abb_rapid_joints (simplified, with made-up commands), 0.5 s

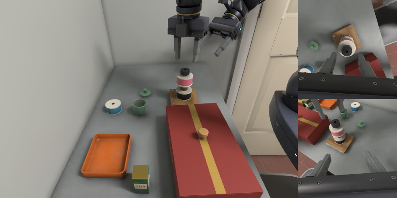R joints 23 -7 -7 126 42 42 79, 393 -276 156, 59 45 -67, 61 -79 0, 78. L joints -41 60 9 45 -21 91 112, 484 -160 175, -1 0 -100, -89 46 1, 50. Torso joints 419. Base. Camera 528 408 415, 13 -80 -58, -99 -11 -6
T_ROB_R: MoveAbsJ [22.5,-7.4,-7.1,125.5,41.7,42.3,79.2], v10, fine, tool0;
T_ROB_R: g_MoveTo 78.0;
T_ROB_L: MoveAbsJ [-41.3,60.1,8.7,44.6,-20.7,91.1,111.7], v10, fine, tool0;
T_ROB_L: g_MoveTo 49.9;
Set_torso [419.2];
Set_base [0.0,0.0,0.0];

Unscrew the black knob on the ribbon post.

T_ROB_R: MoveAbsJ [22.5,-7.3,-7.2,125.5,41.7,42.5,79.1], v10, fine, tool0;
T_ROB_L: MoveAbsJ [-41.2,60.1,8.4,46.4,-21.0,89.1,111.9], v30, fine, tool0;
Set_base [-0.1,0.0,0.0];
